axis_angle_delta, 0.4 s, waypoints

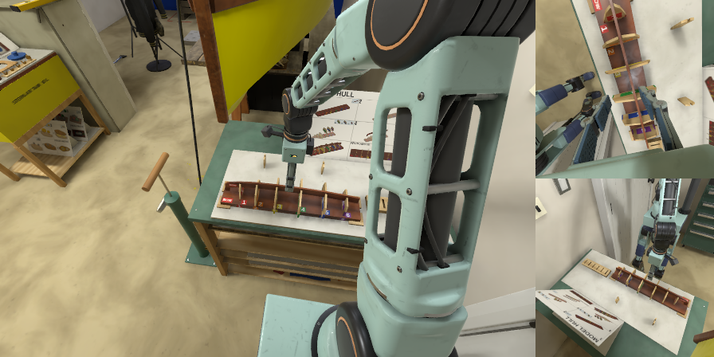R 464 145 192, 1 0 -100, 100 1 1, 60. Base. Head 9 52. Camera -5 147 772, 61 10 -78, 15 -99 0

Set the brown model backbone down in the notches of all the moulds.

position: -3.8 0.0 4.0; rotation: -0.04 0.96 0.28 0.4
base: 0.0 0.0 0.0
head: 0.0 -0.1
